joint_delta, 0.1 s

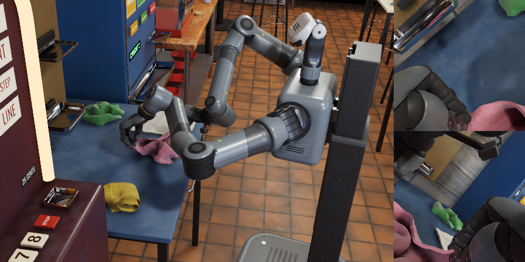R joints 122 23 -104 109 -127 92 -50, 506 56 847, 54 -12 -83, 82 -18 55, 0, tips 16 39 124, 24 50 125, 6 48 125, -13 48 121. L joints 56 63 -54 114 48 -83 74, 617 193 826, -4 0 -100, -97 -24 4, 0, tips 14 -44 123, 24 -49 124, 6 -53 127, -13 -47 121. Torso joints 472. Base. Camera -99 1521 1705, 29 -83 -48, -94 -35 3

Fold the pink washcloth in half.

R515592519514531407403501t506534483i498479489m500489494r500500500 L523531518520539485492500t507468483i499517491m500515492r500499501 B500500500
